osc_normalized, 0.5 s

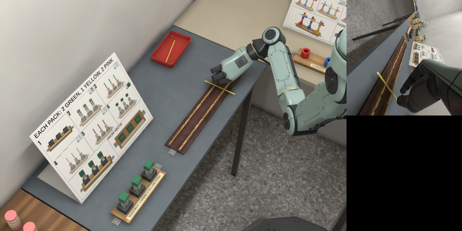R 524 -319 56, 64 -9 -77, 24 97 8, 0, tips 19 43 149, 21 69 151, 8 52 90, -13 48 79. Base. Camera 132 928 1449, 26 -57 -78, -90 -43 1

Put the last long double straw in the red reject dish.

[-0.096, 0.041, -0.065, -0.001, -0.013, 0.117, 1.00, 0.000, 0.000, 0.000, 0.000, 0.000, 0.000, 0.000, 0.000, 0.000, 0.000, 0.000, 0.000, 0.000, 0.000, 0.000]
